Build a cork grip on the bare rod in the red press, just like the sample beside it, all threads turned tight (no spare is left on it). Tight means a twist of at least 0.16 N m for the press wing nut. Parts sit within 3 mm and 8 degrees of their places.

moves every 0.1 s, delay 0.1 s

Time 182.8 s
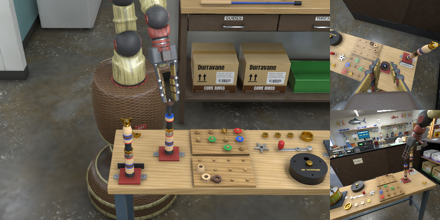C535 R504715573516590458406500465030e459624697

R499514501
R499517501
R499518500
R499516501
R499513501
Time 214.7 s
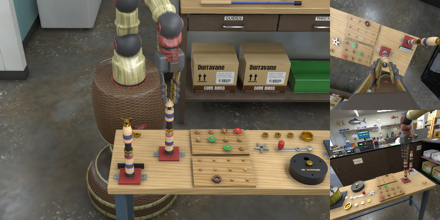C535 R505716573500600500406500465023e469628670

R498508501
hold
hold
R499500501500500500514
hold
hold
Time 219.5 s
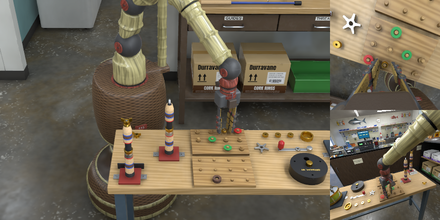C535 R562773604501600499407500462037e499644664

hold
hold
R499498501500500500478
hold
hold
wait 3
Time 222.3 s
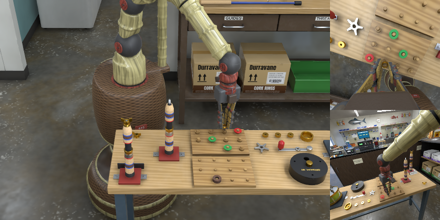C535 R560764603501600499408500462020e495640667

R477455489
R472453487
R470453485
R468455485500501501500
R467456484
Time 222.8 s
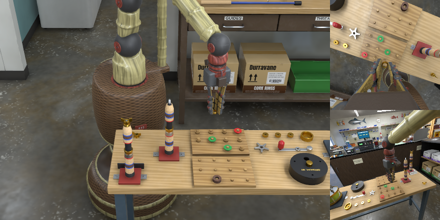C535 R546740595501600499407501462020e483632672

R466456483500501501500
R465457482
R464459482500501501500
R462462481
R460465480
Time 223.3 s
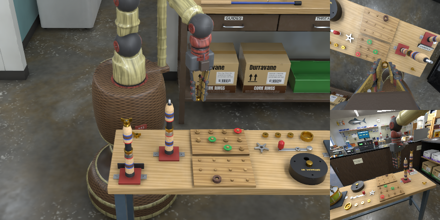C535 R527718585501600499407500464020e474628674

R459472479500501500500
R460478480
R465487483
R473494487
R481498491
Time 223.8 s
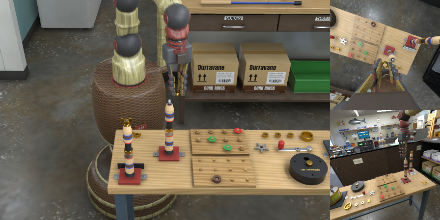C535 R509709575501600500406501465020e469627672

R486500494
R490500496
R494500498
hold
hold
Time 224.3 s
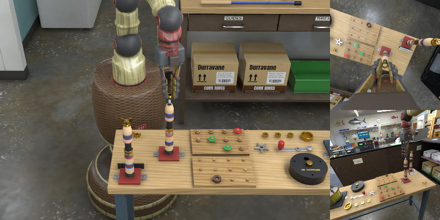C535 R505709572501600500406500465020e468627671

hold
R498504501
R498510501
R499514501
R499513500
R499510501
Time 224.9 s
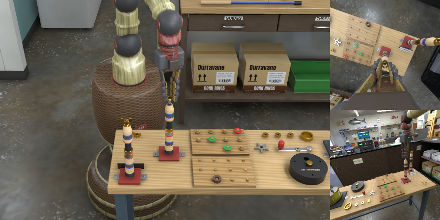C535 R505714572501600500406500465020e469628670

R499507501
R499503501
hold
hold
R499498501500500500524
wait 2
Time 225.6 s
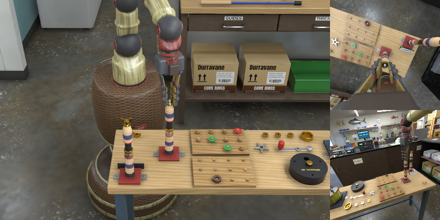C535 R505717572500600499406500465020e469628670

hold
hold
hold
hold
hold
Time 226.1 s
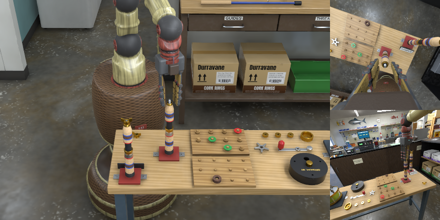C535 R505717573501600499406500465044e469628670

R498499502
R495498509
R492498517
R488499527500499500500
R484502533500498500500
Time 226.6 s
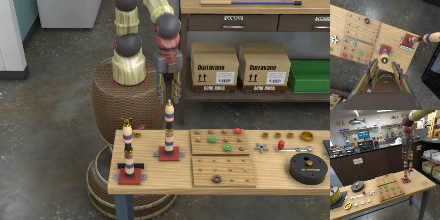C535 R502717579500600499407500464044e466626677

R482509531500494500500
R482516524500490500500
R483523516501488501500
R484527510501486501500
R483530507500484500500
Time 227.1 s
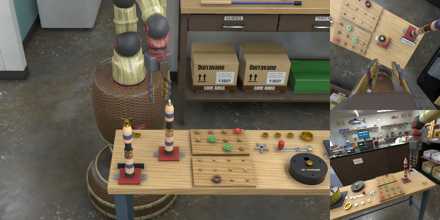C535 R493728590500600500415500447044e462625686

R482531508500483500500
R482530509500482500500
R483530509500482501500
R483529508499482501500
R484530508499482500500
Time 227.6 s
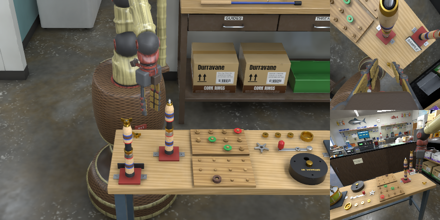C535 R484745594500600500437500422044e461627685

R483530508500482500500
R482531509500483500500
R483530508500484500500
R484528508499486501500
R486524507499489501500
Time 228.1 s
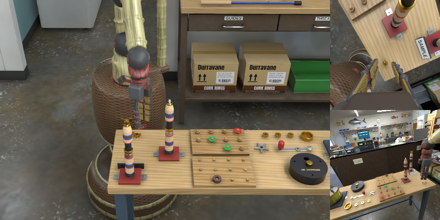C535 R475762598500600500464500407044e460629681

R489518506499492500500
R492513504500495500500
R494509503500497500500
R496505502500498500500
R497503502
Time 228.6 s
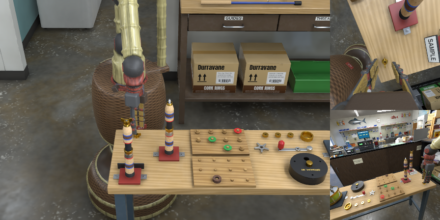C535 R471770600501600500473500404044e460631678

hold
hold
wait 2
R501504500
R501510500
R501513501
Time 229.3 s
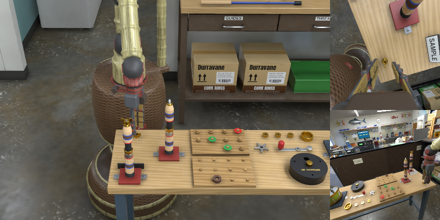C535 R471772600501600500473500404044e460632676

R500512501
R500508500
R499504500
R499501501
hold
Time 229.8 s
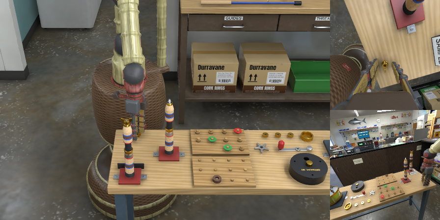C535 R471777600501600500473500404044e460633673

hold
hold
R500499500500499500466
hold
Re500503502
hold
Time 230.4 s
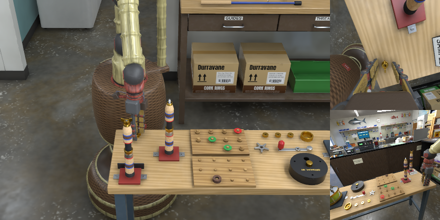C535 R472777600501600500474500403044e460634673

hold
hold
hold
hold
hold
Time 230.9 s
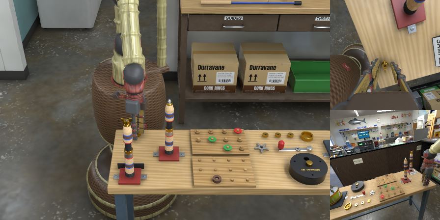C535 R471777600501600500474500403028e460634674

hold
hold
hold
hold
hold
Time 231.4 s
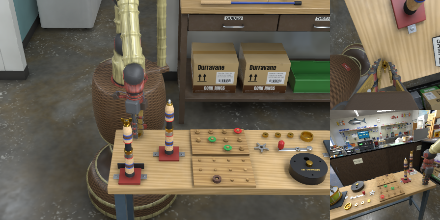C535 R471777600501600500474500403017e460634674

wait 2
R500489500
R500478498
R502467494
R503460489500499500500
R505454482500498500500
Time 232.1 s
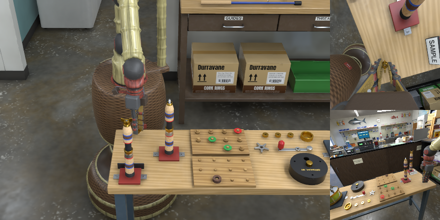C535 R472767598501600499474499403017e460631679

R506451479500497500500
R507451477500496500500
R507451475500496500500
R508452474500496500500
R509452473500496500500
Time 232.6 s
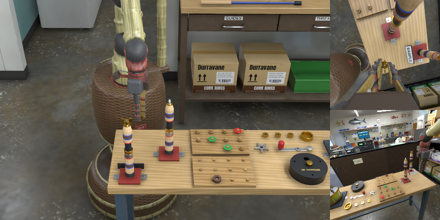C535 R476741586500600499480499402017e460627679

R511453474500495500500
R514453475500495500500
R520455478500496500500
R526458482500497500500
R533466488500497500500
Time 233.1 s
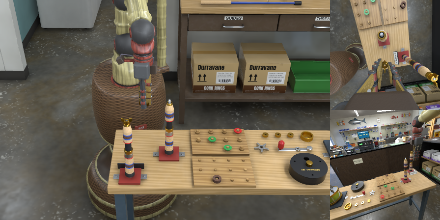C535 R485717572500600500488500401017e463627672

R536475495500497499500
R532486501
R525493505499499499500
R518497506
R512499505500499499500
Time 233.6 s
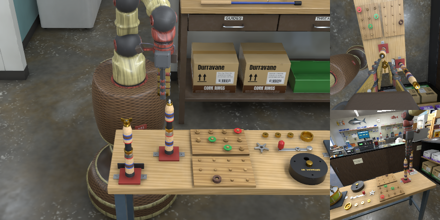C535 R501708571500600499492499400017e468627671

R507500503
R504500501
hold
hold
R499498502
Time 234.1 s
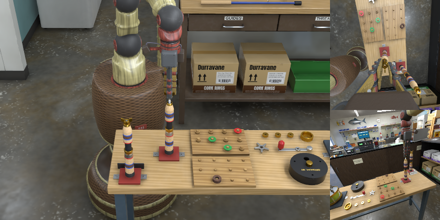C535 R505708572500600500493500400017e469628671

hold
R499498501
hold
R498500501
R498502501
R499503501
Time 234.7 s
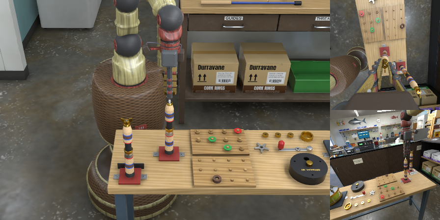C535 R505709572500600500493500400017e469628671

R499504501
R499505501
R499504501
R499504501
R498504501
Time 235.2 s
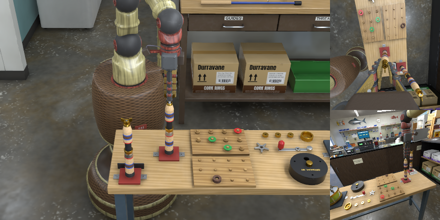C535 R505712572500600500493500400017e469628671

R498504501
R499503501
R499503502
R499498501
hold
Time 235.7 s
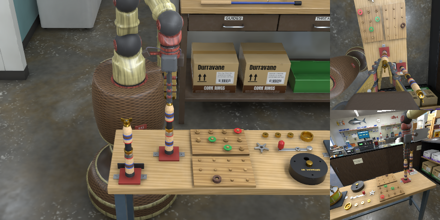C535 R505713572501600499493499400017e469628670

hold
hold
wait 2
R499498502500510500500
R499498502500522500500
R498498502500536500500
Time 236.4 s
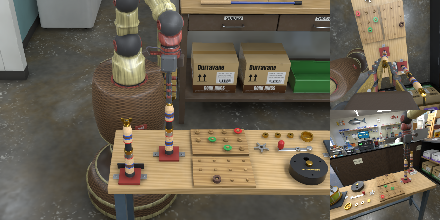C535 R505713572500600499477499403017e469628671

R498499501501547499500
R498499501501552499500
R498499501501553499500
R498499501500553500500
R498499501500553500500
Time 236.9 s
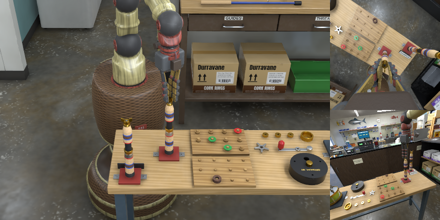C535 R505713572500600499408500460017e469628670

R498499501500553499500
R498499501500553499500
R498498501500553499500
R498498502500553499500
R498498502500553499500
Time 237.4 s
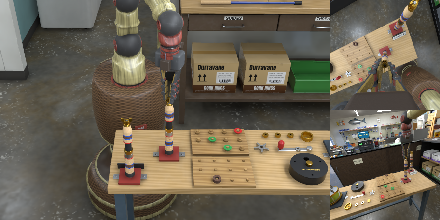C535 R505713572500600499417500555017e469628671

R498498502500553499500
R497498502500553499500
R497498502500553499500
R497498502501553499500
R498498502501553500500
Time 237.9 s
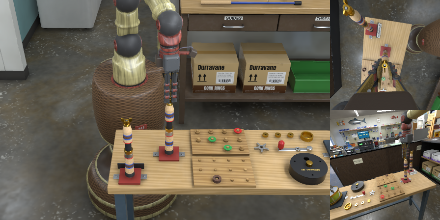C535 R505713573501600499500501600017e468628671

R498498502501553500500
R498498502500553500500
R498498502500553500500
R498498502501550500500
R498498502501532500500
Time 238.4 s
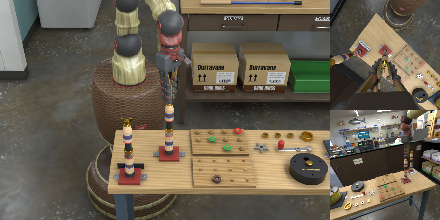C535 R505713573500600499583500556017e469628671

hold
hold
hold
R499498501500500500500
hold
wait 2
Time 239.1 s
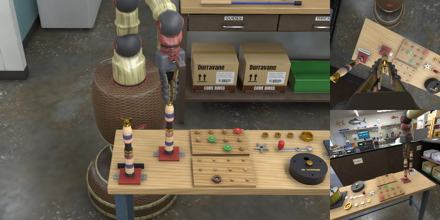C535 R505713573500600499588500547017e469628671

R499499501500500500500
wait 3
R498499502500498500528
R498498502500496500500
R497498503500496500500
R497498503500496500500
R498498502500496500500
